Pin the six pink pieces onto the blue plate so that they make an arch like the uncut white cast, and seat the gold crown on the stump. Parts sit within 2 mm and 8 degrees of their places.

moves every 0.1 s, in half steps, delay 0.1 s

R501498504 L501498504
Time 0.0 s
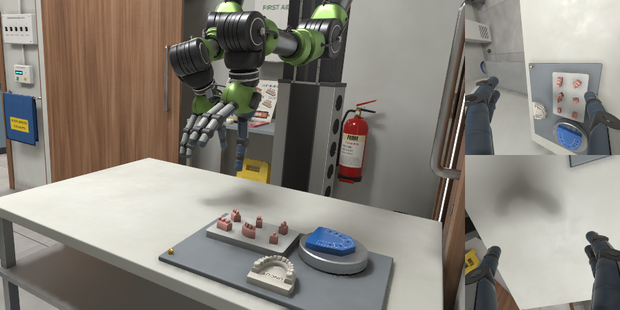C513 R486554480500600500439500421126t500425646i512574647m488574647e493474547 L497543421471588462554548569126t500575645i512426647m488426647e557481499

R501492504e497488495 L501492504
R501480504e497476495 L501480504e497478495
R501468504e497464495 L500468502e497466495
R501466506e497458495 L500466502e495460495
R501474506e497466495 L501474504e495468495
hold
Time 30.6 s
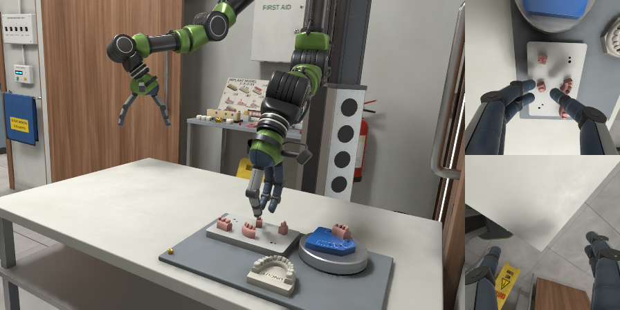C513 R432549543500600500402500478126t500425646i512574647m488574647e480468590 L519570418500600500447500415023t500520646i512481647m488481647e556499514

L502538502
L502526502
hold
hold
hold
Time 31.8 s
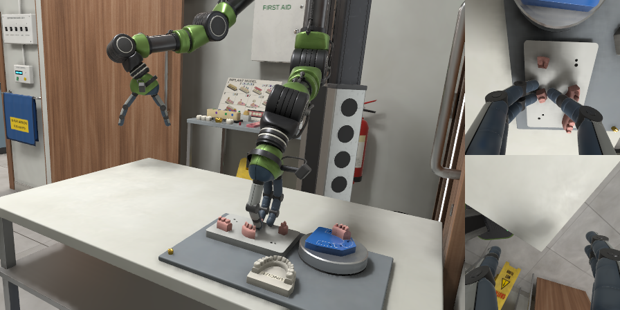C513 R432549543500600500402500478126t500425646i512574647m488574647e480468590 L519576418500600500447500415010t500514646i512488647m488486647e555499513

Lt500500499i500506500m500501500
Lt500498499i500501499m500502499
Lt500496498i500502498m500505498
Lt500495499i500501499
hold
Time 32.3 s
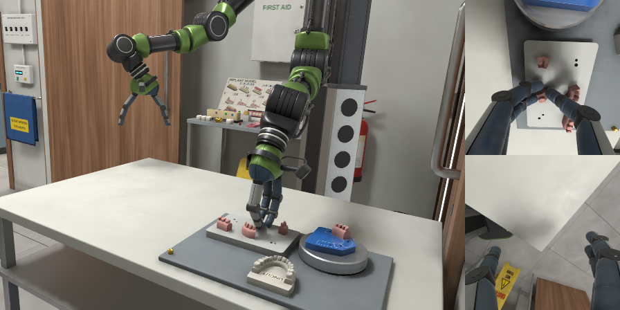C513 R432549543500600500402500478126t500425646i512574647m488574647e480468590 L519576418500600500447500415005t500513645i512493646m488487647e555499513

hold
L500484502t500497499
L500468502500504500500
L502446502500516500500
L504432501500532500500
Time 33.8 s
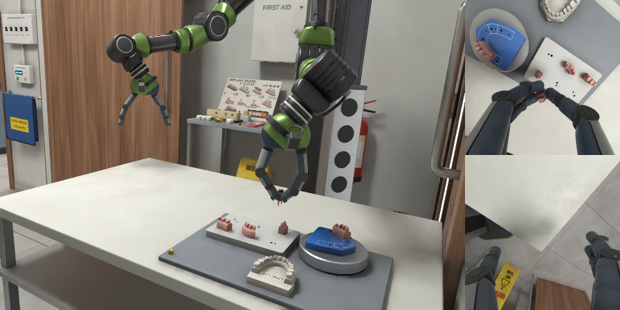C513 R432549543500600500402500478126t500425646i512574647m488574647e480468590 L529560414500600494402501519005t500512646i512494646m488487647e557497500

L536490497471604489500
L536494499469602486500
L536496499466600482500
L536496499467600478500
L536498497469600476500
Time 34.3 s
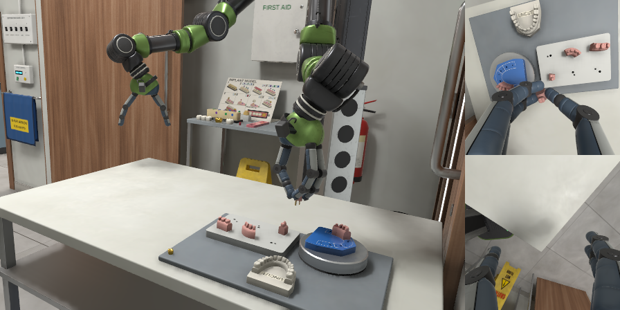C513 R432549543500600500402500478126t500425646i512574647m488574647e480468590 L536558413498597475437519576005t500512646i512494646m488487647e557497500

L538498495474602471500
L537500493479602467500
L537500491487602464500
L535500489497600464500
L532500488507600462500
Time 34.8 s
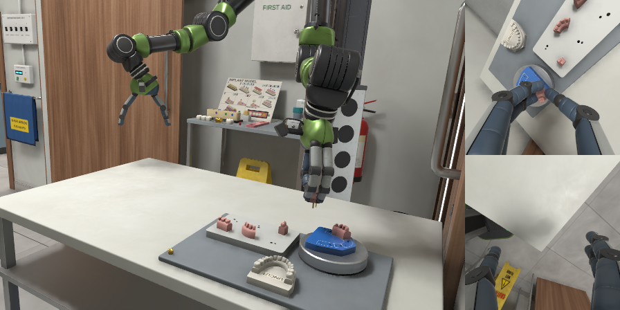C513 R432549543500600500402500478126t500425646i512574647m488574647e480468590 L543559411495592462504538592005t500512646i512494646m488487647e556497501

L529500484519598464500
L527500482532596465500
L522500479545590471500
L518502480552584475500
L513504485545570481500
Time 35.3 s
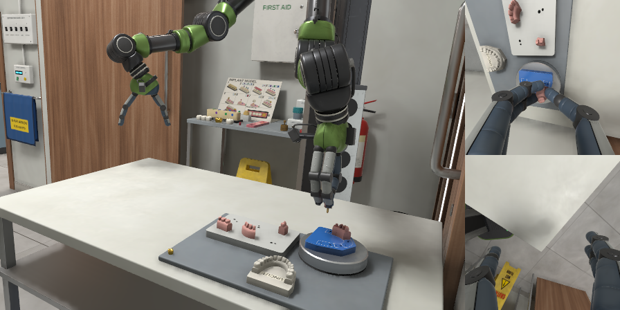C513 R432549543500600500402500478126t500425646i512574647m488574647e480468590 L548559407496598482567516573005t500512646i512494646m488487647e553492487

L509506492530556488500
L504504499515536495500
hold
hold
L503498504
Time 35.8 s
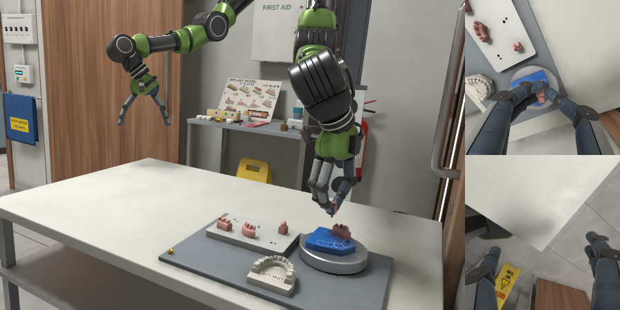C513 R431549543500600500402500478126t500425646i512574647m488574647e480468590 L549561406500600500587500550005t500512646i512494646m488487647e551489481

hold
hold
L503508504498506502500
L503516504497510507500
L503526505497510507500
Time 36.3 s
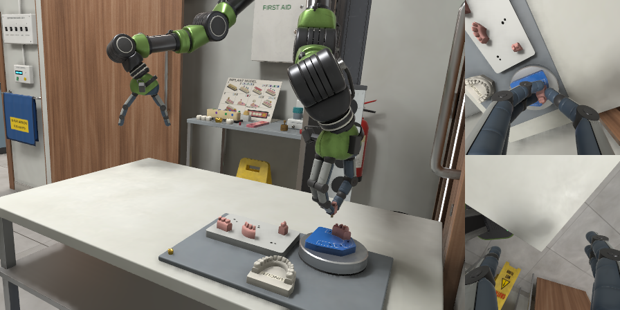C513 R432549543500600500402500478126t500425646i512574647m488574647e480468590 L549561406500600500587500549005t500512646i512494646m488487647e551489482

L503528504
L501522504
hold
hold
L500498502498500500500
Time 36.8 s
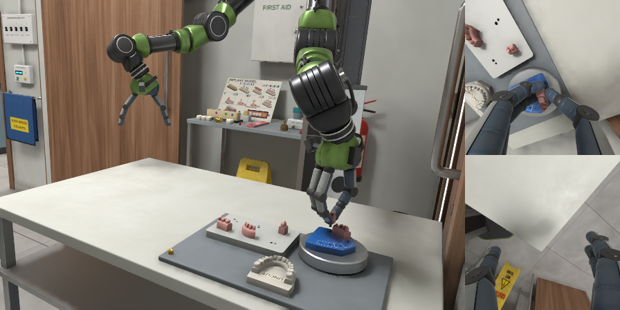C513 R432549543500600500402500478126t500425646i512574647m488574647e480468590 L550566406497600499589503545005t500512646i512494646m488487647e551489482

hold
hold
hold
L503500504
L503502504
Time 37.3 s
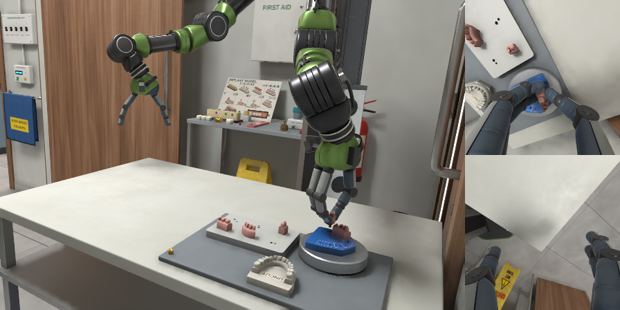C513 R432549543500600500402500478126t500425646i512574647m488574647e480468590 L549566406497600498589503545005t500512646i512494646m488487647e551489482

L502506502
L502510502
L502512502
L502512502
hold
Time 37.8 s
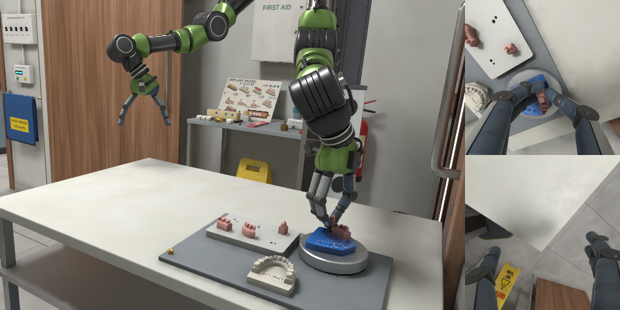C513 R432549543500600500402500478126t500425646i512574647m488574647e480468590 L550568406497600498589503545005t500512646i512494646m488487647e551489482

hold
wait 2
L501502504
L501506504
L501508504
L502508502
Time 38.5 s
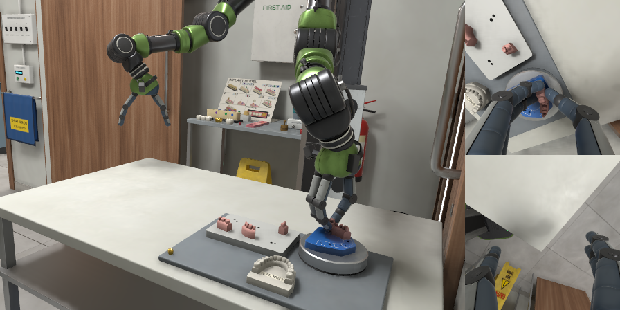C513 R432549543500600500402500478126t500425646i512574647m488574647e480468590 L550569406497600498589503545005t500512646i512494646m488487647e551489481

hold
hold
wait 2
Lt500499500m500503499
Lt500501500m500501500
Lt500502500i500498500m500498500
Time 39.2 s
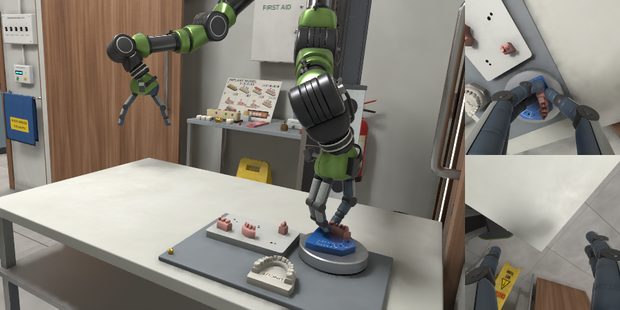C513 R432549543500600500402500478126t500425646i512574647m488574647e480468590 L550570406497600498589503545005t500512646i512494646m488487647e551488481

Lt500503500i500497500m500497500
Lt500504500i500495500m500496500
L501498504t500507500i500489501m500493500
Lm500496500
Li500492501
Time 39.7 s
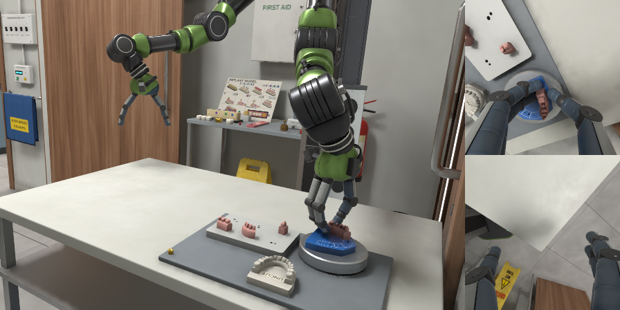C513 R432549543500600500402500478126t500425646i512574647m488574647e480468590 L550571406497600498589503545018t500519646i512486646m488481647e551488481

Lt500501500i500496500m500500499
hold
L502486502
L502468502
L480452504496496503500
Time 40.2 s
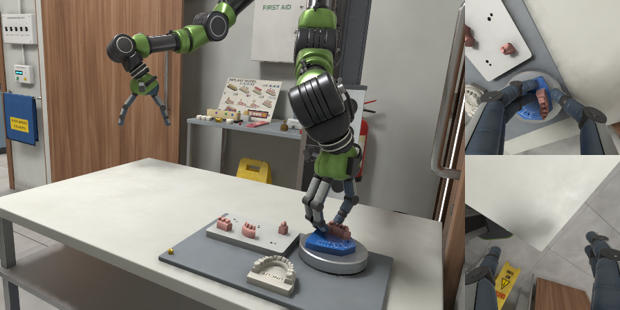C513 R432549543500600500402500478126t500425646i512574647m488574647e480468590 L550570406497600498589503545023t500521646i512481647m488480646e551488481

L444446507491488506500
L402452511486480511500
L370470513484476513500
L354490513490474512500
L351510509500474510500
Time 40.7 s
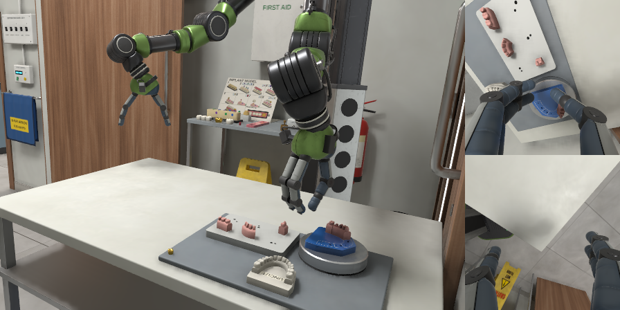C513 R432549543500600500402500478126t500425646i512574647m488574647e480468590 L531562407492599490583512555023t500521646i512481647m488480646e547490485

L373526507505476507500
L409538506505480505500
L446534505503486504500
L474522505
hold
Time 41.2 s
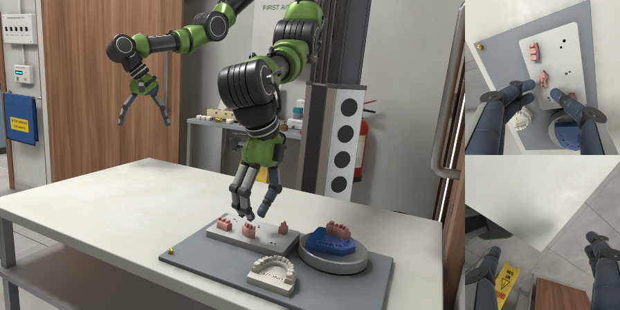C513 R431549543500600500402500478126t500425646i512574647m488574647e480468590 L513568408491599491575513565023t500521646i512481647m488480646e539484478

hold
hold
hold
hold
L500514502m500501500
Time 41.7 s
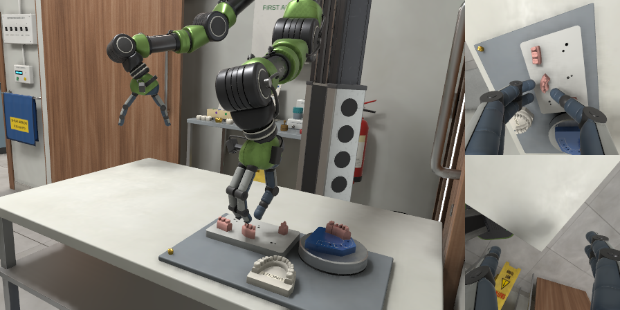C513 R432549543500600500402500478126t500425646i512574647m488574647e480468590 L513568408490599491574514566023t500521646i512481647m488480646e539484477

L498530502
L499542504
L501540504
L501526504
hold
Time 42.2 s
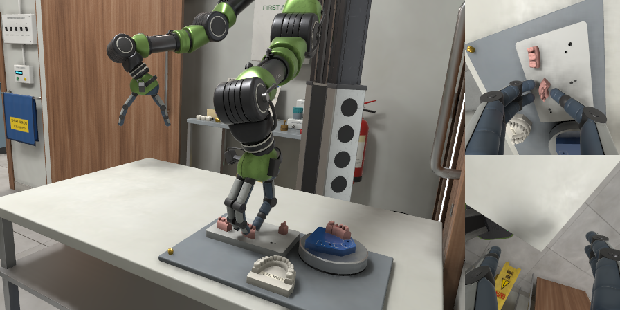C513 R431549543500600500402500478126t500425646i512574647m488574647e480468590 L512575408490599491574514565023t500521646i512481647m488481646e537481474

hold
hold
hold
hold
Lt500496500i500504500m500504500
Lt500495500i500505500
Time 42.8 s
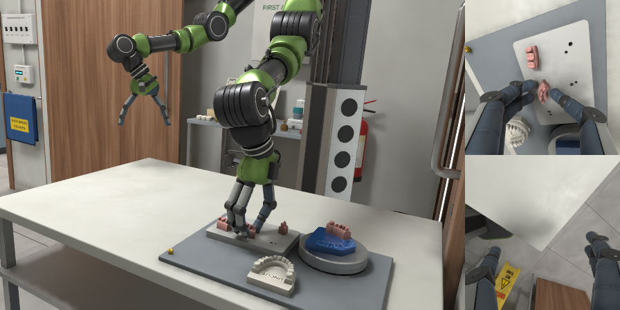C513 R432549543500600500402500478126t500425646i512574647m488574647e480468590 L512575408490599491574513566022t500520645i512481647m488481646e537481473

L502500502t500495500i500505500m500504500
Lt500495500i500505500m500505500
Lt500495500i500505500
Lt500498500i500505500m500505500
Lt500498499i500502499m500501499
Lt500497499m500502499
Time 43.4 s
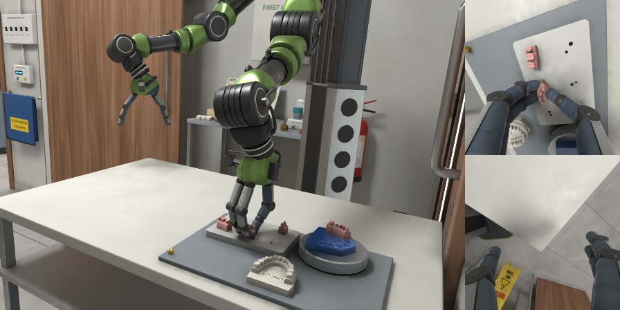C513 R432549543500600500402500478126t500425646i512574647m488574647e480468590 L512576408490599491574514565010t500514645i512487647m488487647e537481473

hold
Li500502499
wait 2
L501484504
L503468504498498502500
L505444503491490506500
L513426506484476509500
L531424504476452515500
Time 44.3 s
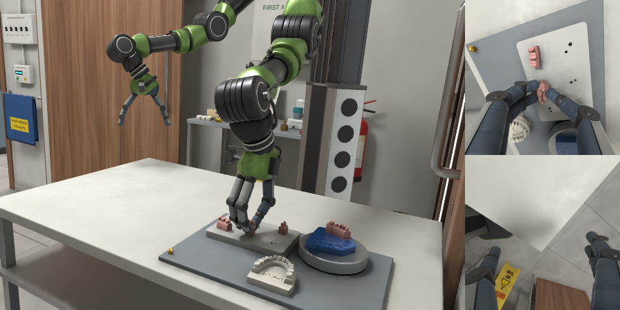C513 R431549543500600500402500478126t500425646i512574647m488574647e480468590 L513571407489599488572516567010t500513646i512487647m488487647e540486479

L551434500475430519500
L571450490480412520500
L584462481485402519500
L593472476495398517500
L596478471503396516500
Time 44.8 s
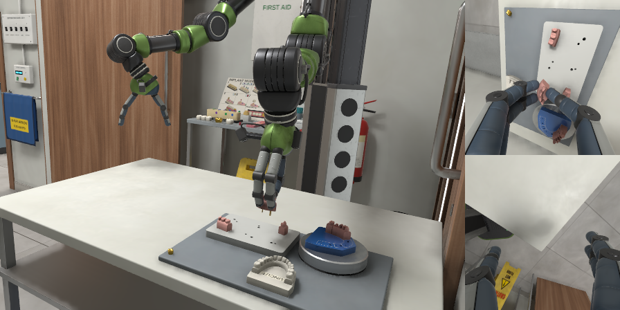C513 R432549543500600500402500478126t500425646i512574647m488574647e480468590 L524560405489594469529533590010t500513646i512487647m488487647e550493490

L596484469511396514500
L595488467516396511500
L591492466526398507500
L587496465531402504500
L581502466531404502500
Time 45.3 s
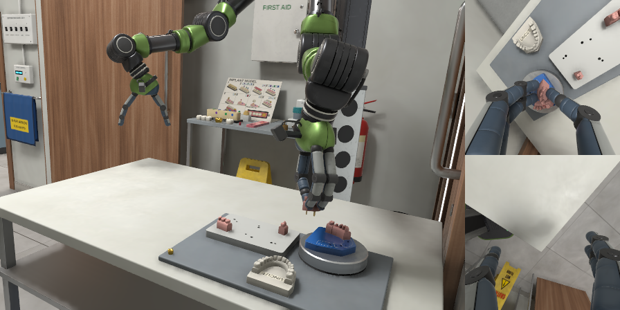C513 R432549543500600500402500478126t500425646i512574647m488574647e480468590 L542558399503597475461524589010t500513646i512487647m488487647e556489481

L573508469527408501500
L555512479516420499500
L537512489506438499500
L520508498500462500500
hold
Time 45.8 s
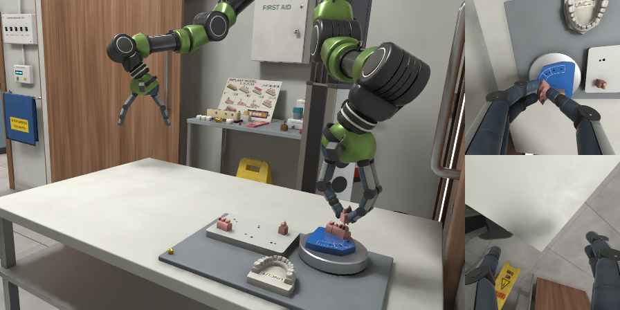C513 R432549543500600500402500478126t500425646i512574647m488574647e480468590 L554560394511599493419513557010t500513646i512487647m488487647e561484473

L505500503
hold
hold
hold
hold
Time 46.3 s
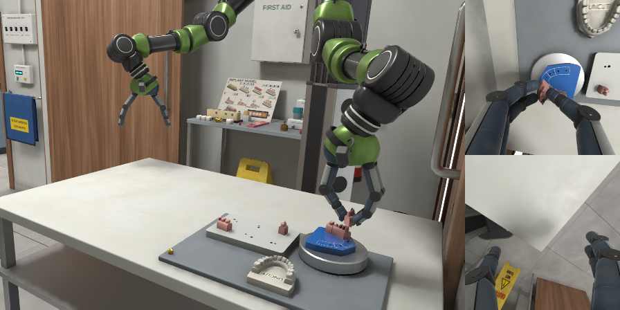C513 R432549543500600500402500478126t500425646i512574647m488574647e480468590 L555561394511599493416513553010t500513646i512487647m488487647e561484473

L500508500504500499500
L500518500506500499500
L500526500506500499500
L500528502
hold
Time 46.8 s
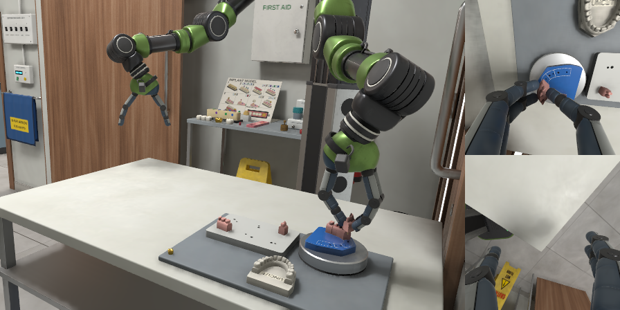C513 R432549543500600500402500478126t500425646i512574647m488574647e480468590 L554564393512599496416512553010t500513646i512487647m488487647e561482469

L503510504
hold
hold
hold
hold
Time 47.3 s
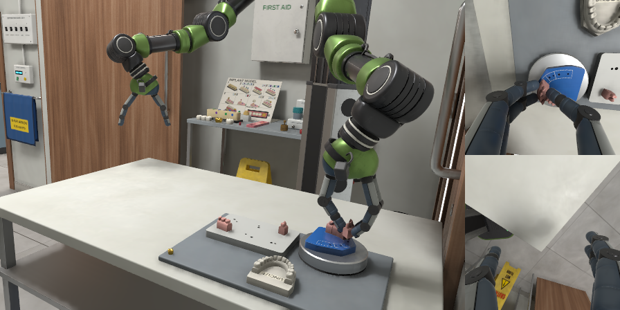C513 R432549543500600500402500478126t500425646i512574647m488574647e480468590 L555566393512599496416512553010t500513646i512487647m488487647e561481469

L500500502
L501502504
L501504504
L501508504
L501510504
L501510504
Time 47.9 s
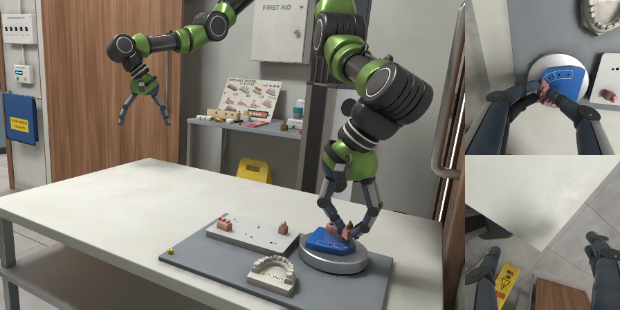C513 R432549543500600500402500478126t500425646i512574647m488574647e480468590 L555567394512599496416512553010t500513646i512487647m488487647e561481468

L501508504
hold
hold
hold
hold
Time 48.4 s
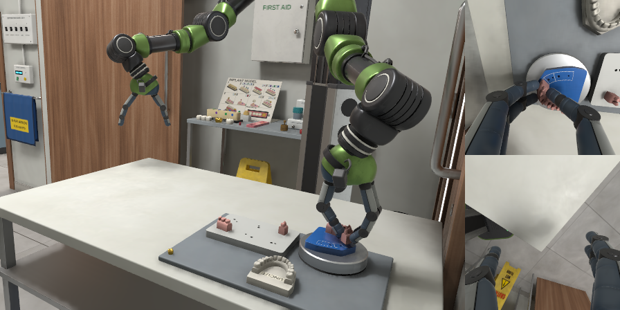C513 R432549543500600500402500478126t500425646i512574647m488574647e480468590 L554569394512599496416512553010t500513646i512487647m488487647e561480468

L503502504
L502506502
L502508502
hold
L501502504
L501500504
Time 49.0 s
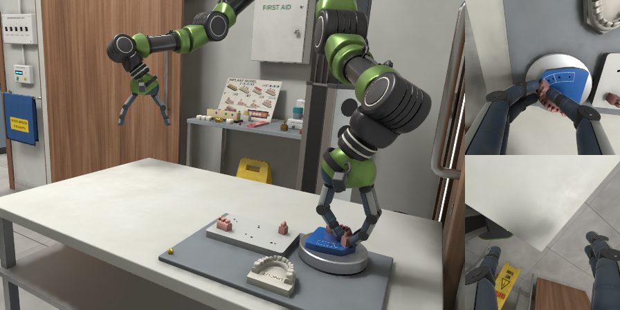C513 R432549543500600500402500478126t500425646i512574647m488574647e480468590 L555570394512599496416512553010t500513646i512487647m488487647e561480467

hold
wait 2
Lt500499499i500501499m500501499
Lt500501500i500501500m500501500
Lt500502500i500498500m500498500
Lt500503500i500497500m500497500
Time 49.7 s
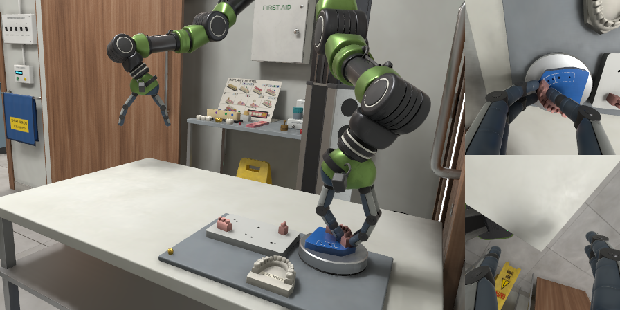C513 R432549543500600500402500478126t500425646i512574647m488574647e480468590 L554570394512599496416512553011t500514645i512486647m488486647e561480467

Lt500504500i500496500m500496500
Lt500506500i500496500m500496500
Lt500506500
Lt500506501
L503488504
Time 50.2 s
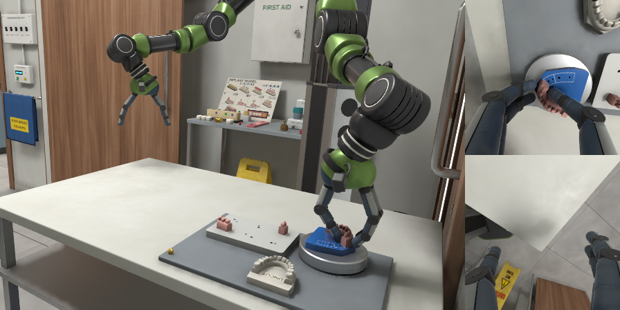C513 R432549543500600500402500478126t500425646i512574647m488574647e480468590 L554570394512599496416512553021t500519645i512482647m488482647e561480467

L503474504
L488460513t500501500
L463450530498502500500t500498500
L433456554498504500500
L409470575496506501500
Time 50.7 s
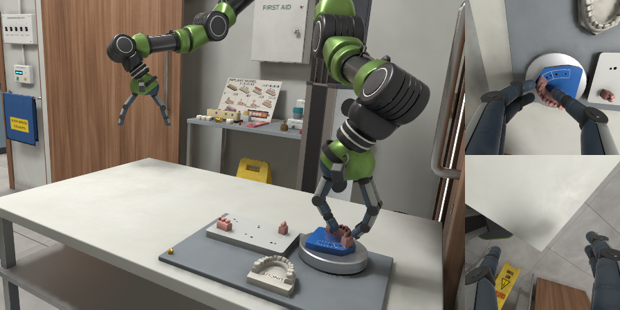C513 R432549543500600500402500478126t500425646i512574647m488574647e480468590 L553566395512599496416512553024t500522646i512481647m488481647e560483471

L395490586496508501500
L393510586496508501500
L410526573
L437534553498504500500
L463532532
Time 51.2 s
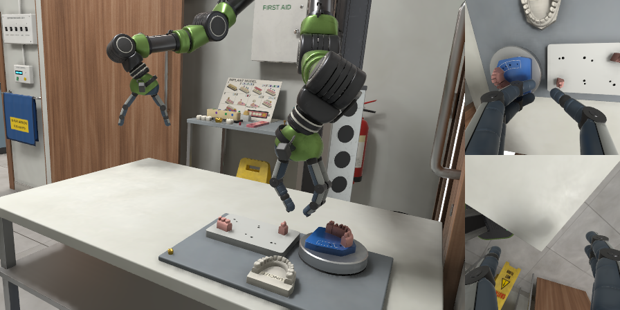C513 R431549543500600500402500478126t500425646i512574647m488574647e480468590 L532565410512599493419514557022t500520646i512481647m488481647e553493489

hold
hold
L499502504
hold
hold
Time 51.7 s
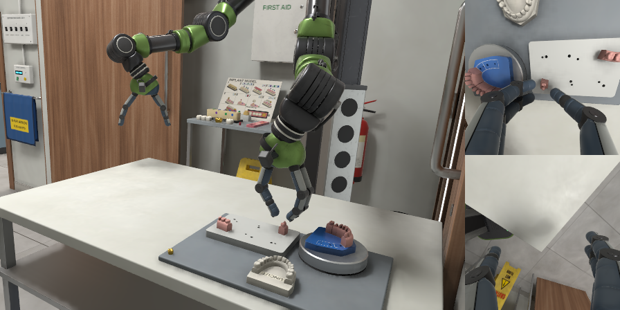C513 R432549543500600500402500478126t500425646i512574647m488574647e480468590 L529568413512599492419514558022t500520646i512481647m488481647e553493490

hold
L502514502
L504530501
L504540501
L502538502
L502526502
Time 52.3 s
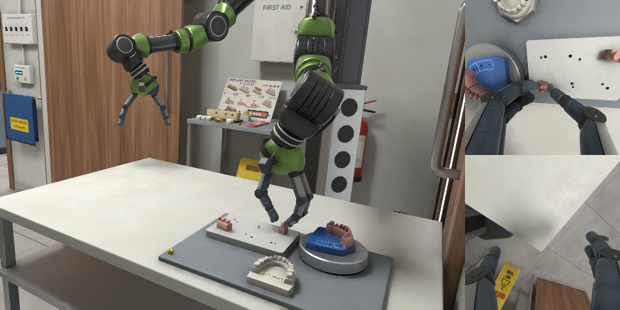C513 R432549543500600500402500478126t500425646i512574647m488574647e480468590 L529573413512599492419514558022t500520646i512481647m488481647e553492489

hold
hold
hold
hold
hold
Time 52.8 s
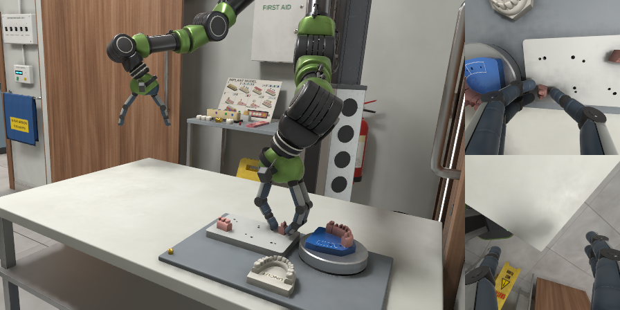C513 R432549543500600500402500478126t500425646i512574647m488574647e480468590 L529575413511599492419514558022t500520646i512481647m488481647e553492488

Lt500494500i500505500m500505500
hold
Lt500494500i500505500m500505500
Lt500494500i500505500m500505500
Lt500494500i500505500m500505500
Lt500498499i500501499m500501499
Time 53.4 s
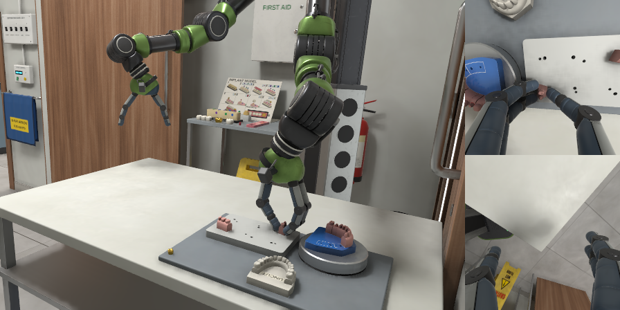C513 R432549543500600500402500478126t500425646i512574647m488574647e480468590 L529575413512599492419514558010t500513646i512486647m488486647e553492488

Lt500497498i500503498m500503498
hold
hold
L500498502
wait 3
L500484502
L502466502
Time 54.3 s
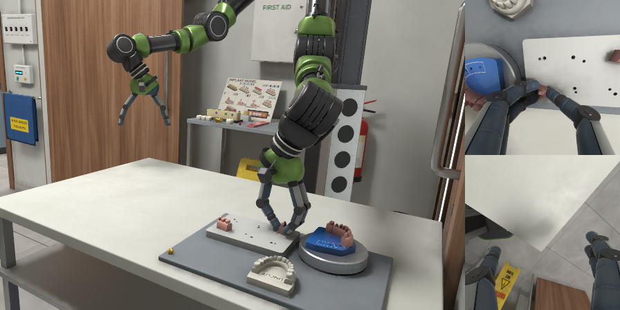C513 R432549543500600500402500478126t500425646i512574647m488574647e480468590 L529576413512599492419514558009t500513645i512487646m488487646e553492488

L506440499498508500500
L513420493496522501500
L534416475492546502500
L558424454486570501500
L579446434481588498500
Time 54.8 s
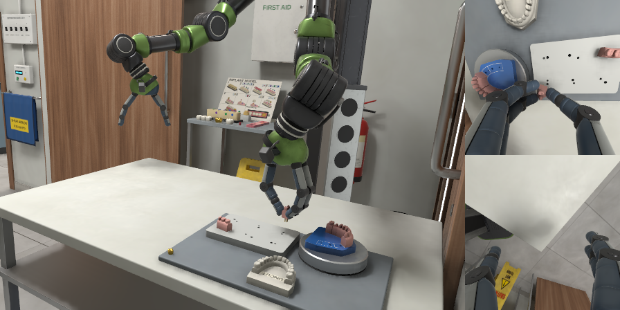C513 R431549543500600500402500478126t500425646i512574647m488574647e480468590 L532564410510599488428515568009t500513646i512487646m488487646e554493489

L588466421483596495500
L584486420499592494500
L573496424517586493500
L554504444521570492500
L536508464515552493500
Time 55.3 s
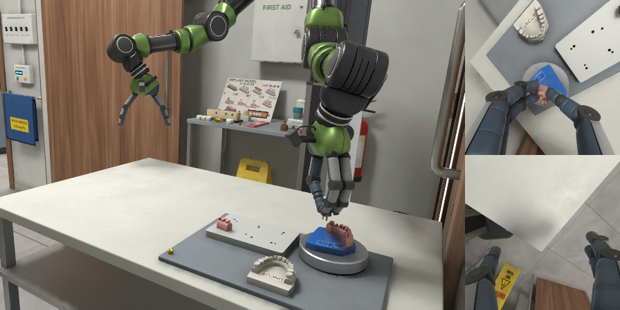C513 R432549543500600500402500478126t500425646i512574647m488574647e480468590 L547559395501598481480519596009t500513646i512487646m488487646e556482471

L520508486507532496500
hold
hold
hold
hold
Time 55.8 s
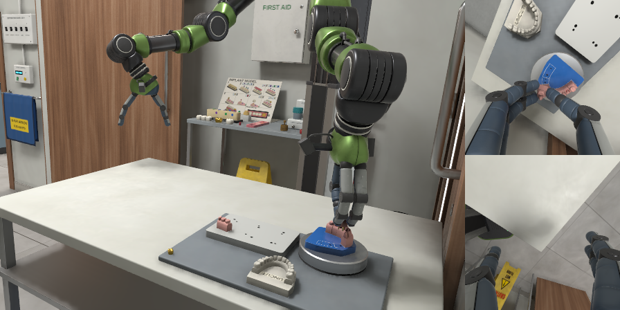C513 R431549543500600500402500478126t500425646i512574647m488574647e480468590 L550560392500599486499514599009t500513646i512487646m488487646e556478465

hold
hold
hold
L500506502502496500500
L498516502504494497500
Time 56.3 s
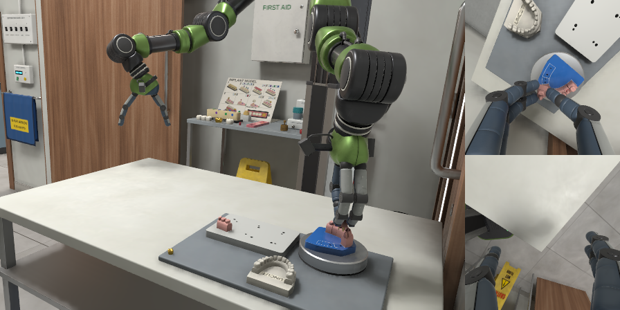C513 R432549543500600500402500478126t500425646i512574647m488574647e480468590 L550561392501599486499514599009t500513645i512487646m488487646e556478465

L498524500
L500526502
hold
L503508504
hold
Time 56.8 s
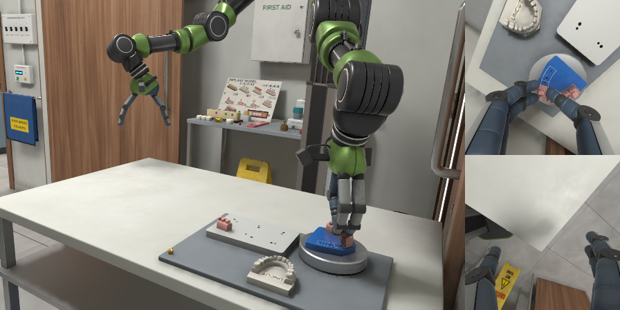C513 R432549543500600500402500478126t500425646i512574647m488574647e480468590 L550565391502599488496512599009t500513646i512487646m488487646e555474460

hold
hold
hold
hold
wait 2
L501496504
